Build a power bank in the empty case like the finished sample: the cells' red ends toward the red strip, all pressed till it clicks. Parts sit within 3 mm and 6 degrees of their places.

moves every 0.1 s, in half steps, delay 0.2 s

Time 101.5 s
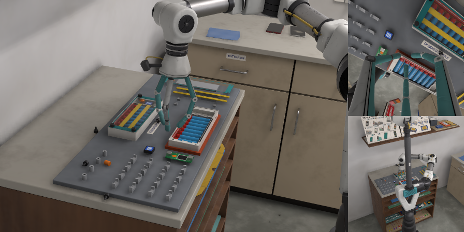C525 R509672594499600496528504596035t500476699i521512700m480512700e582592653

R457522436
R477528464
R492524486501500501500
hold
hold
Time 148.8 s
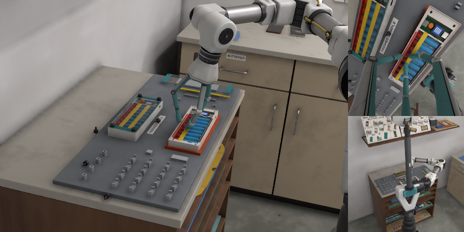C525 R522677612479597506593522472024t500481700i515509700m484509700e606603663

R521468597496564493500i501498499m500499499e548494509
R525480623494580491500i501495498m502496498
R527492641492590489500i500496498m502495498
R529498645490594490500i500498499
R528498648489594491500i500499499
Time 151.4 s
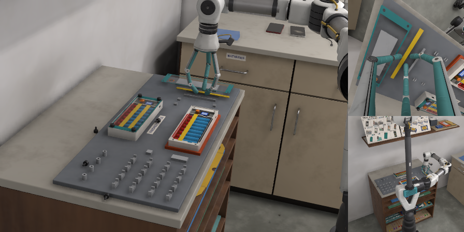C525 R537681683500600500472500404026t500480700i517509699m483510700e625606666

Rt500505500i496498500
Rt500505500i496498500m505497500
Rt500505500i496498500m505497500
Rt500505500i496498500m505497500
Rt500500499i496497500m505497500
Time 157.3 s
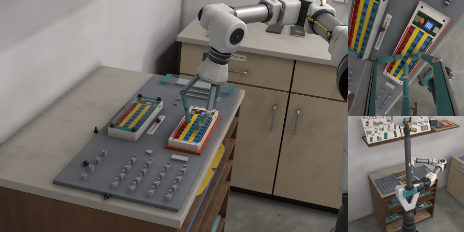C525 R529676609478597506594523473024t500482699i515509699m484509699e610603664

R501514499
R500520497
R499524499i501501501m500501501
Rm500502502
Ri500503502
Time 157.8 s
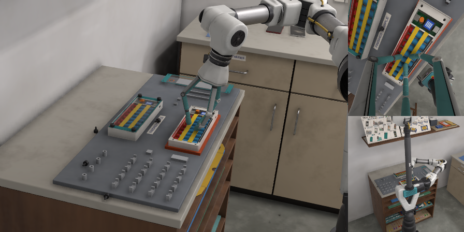C525 R529677609478597506594523473023t500482699i516508698m484508698e610603664

Ri500503503m499503503
R499520501m499504503
Ri500504503
Ri500504503m499505503
Ri500505504m499505504
R499518501t500496500i503507504m495507504
R499504504t500490500i510511503m489511503
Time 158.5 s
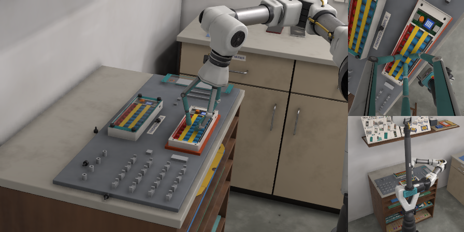C525 R529677609478597506594523473023t500482699i516507698m485507698e610604664

R498488510500496500500t500486500i517515502m481515502
R502472531500486497500t500484500i525519502m474519502
R507464560500472497500t500484500i530519500m470520500
R508468598500454494500t500484500i518508498m483509498
R508482629499442493500t500484500i510502498m492502498e586506509
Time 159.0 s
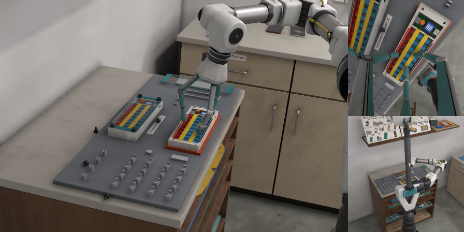C525 R529676611479598506595522476061t500466699i531522701m468521701e611603665

R507492646500434492500t500484500i507501500m494500500
R507496649502432490500t500484500i509504500m491503500
R506496647504430490500t500488500i509504500m491504500
R506496647506430492500
R507496646506430492500i502501500
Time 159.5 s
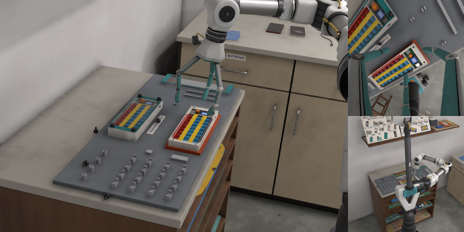C525 R531672638484599497597516516112t500438700i554532700m446531700e627605666

R507498646507430493500
R506498644507430493500
R506498644510430493500e463492499
R509496644510430493500
R509496642511430495500
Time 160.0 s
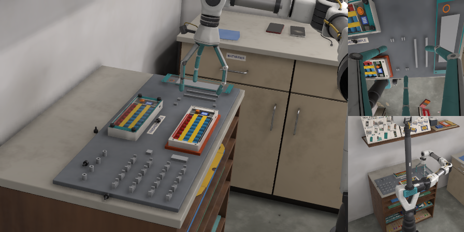C525 R533672671493600494576509564124t500432700i559534699m441534699e626606666

R508504629510436496500
R507516610510446499500
R504528574507464499500
R504536541507478499500
R503526514
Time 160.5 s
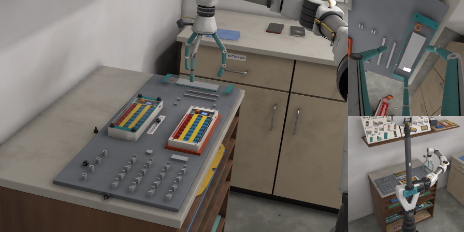C525 R535673701499600498537503593124t500432700i559534699m441534699e617604665

R501512501
hold
R501498496
hold
hold
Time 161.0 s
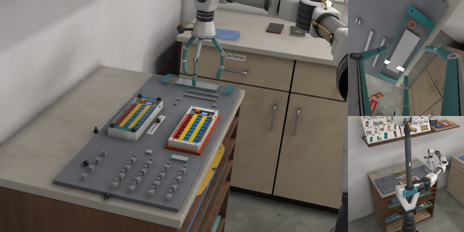C525 R535678707500600500528500596124t500432700i559534699m441534699e615606665

R501506496
R501516496499502501500
R501522496
R501522496
R501514496
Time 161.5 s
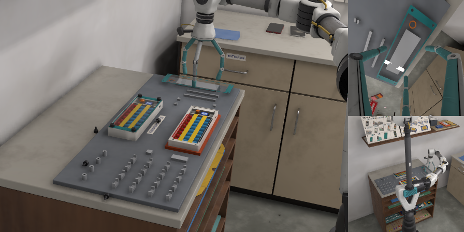C525 R535680707500600500528500596124t500432700i559534699m441534699e615606665

hold
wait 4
R503496497
R503494497
hold
hold
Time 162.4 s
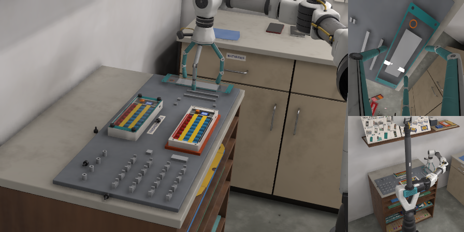C525 R535683707499600500529500596124t500432700i559534699m441534699e616608665

hold
Rt500503500i497499500m503499500
Rt500505500i495497500m505498500
Rt500505500m505497500
Rt500505500i496497500m504497500
Rt500505500i496498500m504497500
Ri494497500m506497500
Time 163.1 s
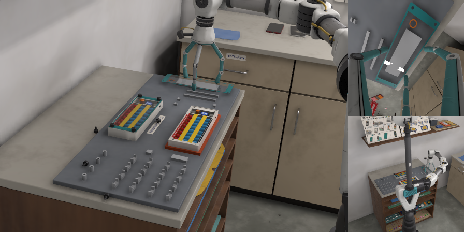C525 R535683707499600500529500596114t500437700i555532699m445532699e616608665

R501494496t500507500i491494500m510494500
R501478496m508494500
R502460493t500511500i492493500m507494500
R500444477500508500500i494493500m505494500
R502442453500520500500t500509500
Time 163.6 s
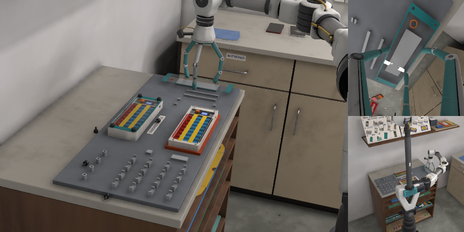C525 R535681707499600500529500596105t500439699i549530699m451530699e616607665

R501456421500536500500i496493500m504493500
R502474395500550500500t500508500i497494500m503494500e528492503
R499488378500558500500t500507500m502494500
R499494373499560499500i498494500
R501496371499560499500t500508500i497493500
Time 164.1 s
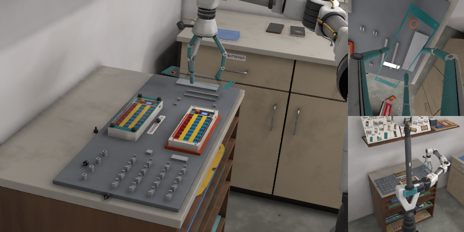C525 R535673693499600501550500587105t500439699i549530699m451529699e620605666

R501496371499560499500t500509500i496492500m504494500
R501498371499560499500t500510500m504493500
R501498371497560500500
R499498373499562501500e492496500
R499496373499562501500m503493500e482494498
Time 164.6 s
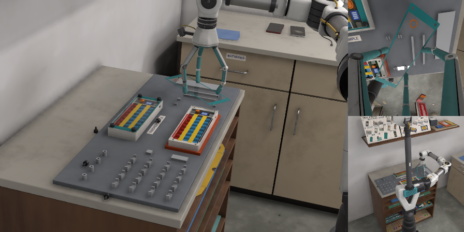C525 R534672665500600501583499556105t500438699i550529699m451529699e624605666

R499496373499562499500e476492498
R499496373499560499500e466494497
R499498373499560499500e459494495
R501498374500560500500e455494494
R499498378499558501500e453494492
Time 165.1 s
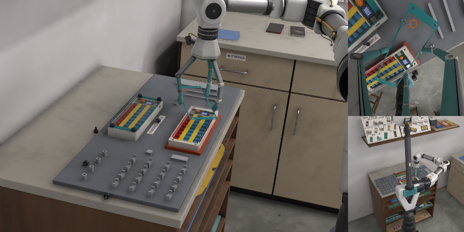C525 R534672638500600501599500513105t500438699i550529699m451529699e619603666

R502502390499554501500
R501512418497540500500
R502520451499524499500
R500518477
hold
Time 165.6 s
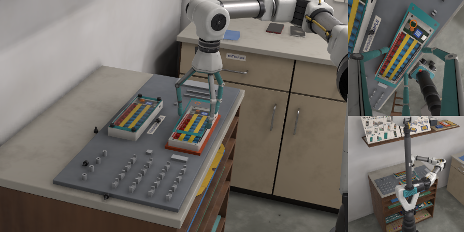C525 R533674615500600500597500475105t500438699i550529699m451529699e608602664

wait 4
R501498499
hold
hold
R500502500501502501500
R499504501
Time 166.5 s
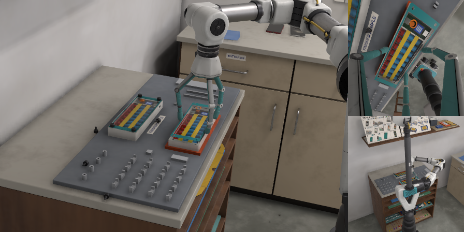C525 R533676613501600500596500472105t500438699i550529699m451529699e606602663

hold
R499500499499500501500
R500498497
hold
hold
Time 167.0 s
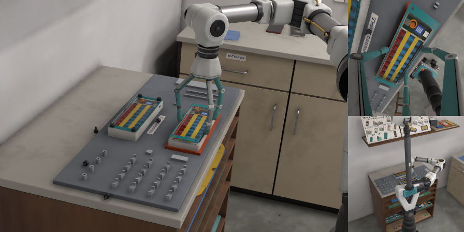C525 R533677614500600500596500472105t500438699i550529699m451529699e606603663

Rt500505500i498496500m501496500
Rt500501500i500500501m499500500
Rt500499500i501500500
Rt500499500i501500500m499501500
Rt500498500i502501499m498501500
Rt500498500i503501500m497501500
Rt500495500i506503500m493503500
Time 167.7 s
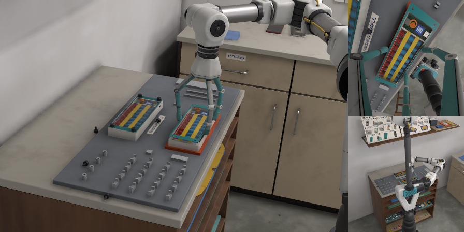C525 R533677614500600500596500472108t500436699i551530700m450530699e607603664

Rt500498500
hold
hold
R501492499
R503480497
R501476496
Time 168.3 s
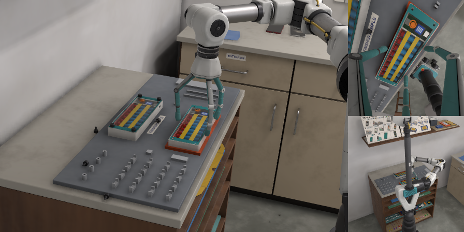C525 R533677614499600500596500472120t500433699i557533700m443533700e607603664

R501482496
hold
hold
hold
R498496513
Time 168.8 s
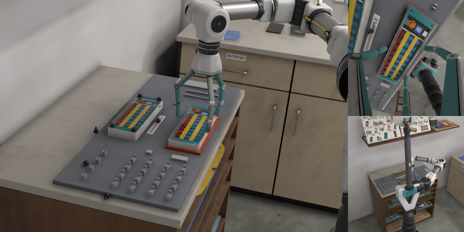C525 R533674614500600500596500472120t500433699i557533700m443533700e607602664

R495496530499500501500
R491496556494500503500
R489494575491500503500
R487494585490500501500
R487496579490500501500
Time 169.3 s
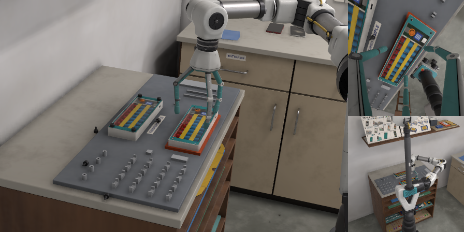C525 R532674620499600498596501472120t500433699i557533700m442533700e609603664

R491504556
R494510531497500503500
R498510507
R499506496
R499500490
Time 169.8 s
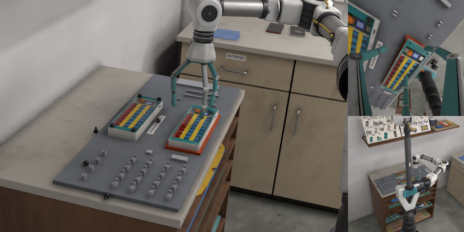C525 R529675633498600492596500472120t500433699i557533700m442533700e616605665

R499496490
R499490490
R502484487501500499500e500490500
R506486469504500499500
R512494446507500499500
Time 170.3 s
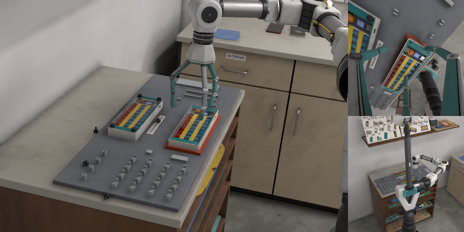C525 R529675632497600492596500472120t500433699i557533700m442533700e615605665

R517502423509500497500
R519506413511500497500
R517506420510500496500
R514504437
R509502463504500499500
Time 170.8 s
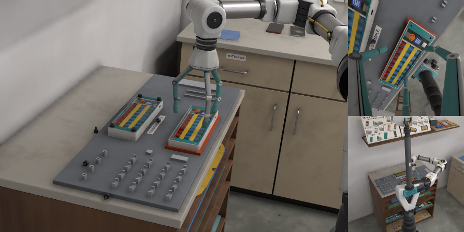C525 R532675619499600498596501472120t500433699i557533700m442533700e611603664

hold
hold
hold
R500486500499496501500t500504500i498499500m502499500
R496478501500492506500t500510500i493496500m507496500
R486476508503482514500t500513500i490494500m510494500
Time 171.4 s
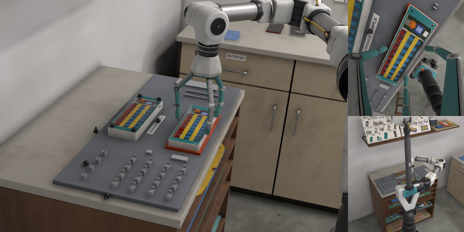C525 R533676613500600501596500472120t500433699i557533700m442533700e606603663

R476482515504470524500t500513500i490494500m510494500
R464490526504456535500t500513500i490494500m510494500
R456494535502444545500t500512500i490494500m510494500e586512514
R447498543496434554500t500512500i490494500m510494500e607524513
R441502546492428558500t500512500i489494500m511494500
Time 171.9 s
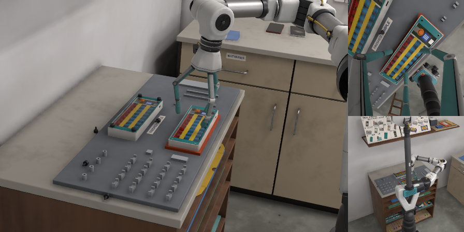C525 R528672616487599501598513488088t500452699i544525700m455526699e611603665

R440506550485428556500t500512500i489494500m511494500
R441508548482432553500t500511500i489494500m511494500
R448512544482444545500t500511500i489494500m511494500
R455518537482456536500t500511500i489494500m511494500
R471526525488470525500t500504500i490494500m510494500
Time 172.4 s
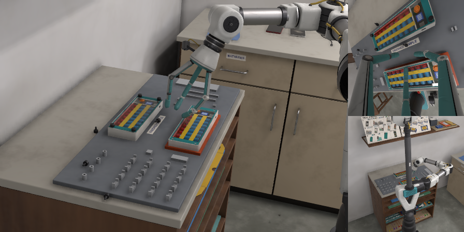C525 R513672625454586478579551534048t500472699i527516700m473516700e632609666

R483530514493482515500t500504500i495497500m504497500
R494520503t500501500m501499499
Rt500509498i491495497m509495497
Rt500501500i499499500m502499500
Rt500505498i492495497m507496498
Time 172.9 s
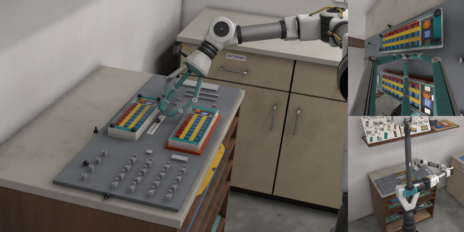C525 R506677630447574460560567544022t500483699i515508700m485509699e634614666

R501498496t500497501i504502501m497502501
Rm497502501
Ri505503502
hold
R502496493
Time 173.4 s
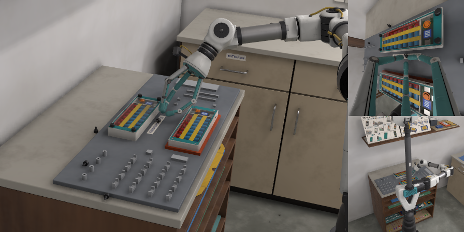C525 R506678630446574460560567544016t500485699i512507699m488507699e634614666

hold
hold
hold
hold
R487500490
R476502481
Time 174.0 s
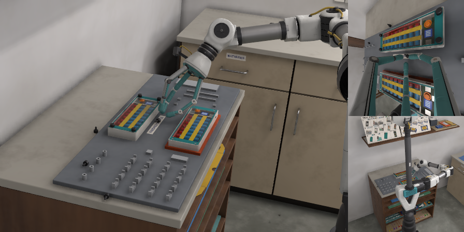C525 R506677629446574460560567544019t500484699i514508699m487508699e634614666

R472508480500502500500
R479514484
R490518490
R497518494
R500514497
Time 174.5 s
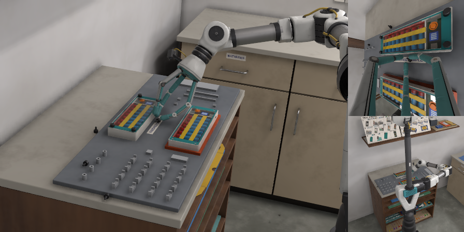C525 R502680626446574460560567544019t500484699i514508699m487508699e629615666

R503506497
hold
hold
hold
hold
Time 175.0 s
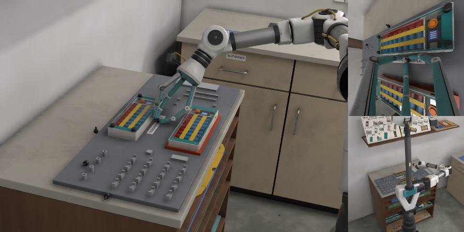C525 R502682626446574460560567544019t500484699i514508699m487508699e629615666

hold
hold
R501496499
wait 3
Rt500504499i494497498m505497499
Rt500501500i498499500m501499500
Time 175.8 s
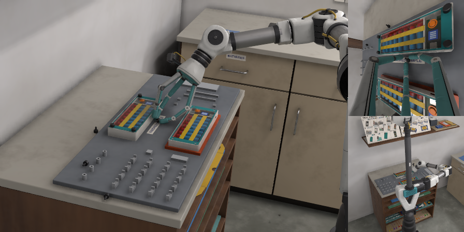C525 R502682627446574460560567544019t500484699i514508699m487508699e629615666

Ri498499500m501499500
Rt500503499i494497498m505498498
hold
Rt500504499i494497498m506497498
hold
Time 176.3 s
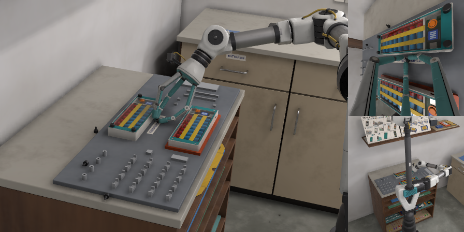C525 R502682627446574460560567544013t500487699i511506699m488506699e629615666

hold
hold
R500486497
R500468497
R496446490503496497500
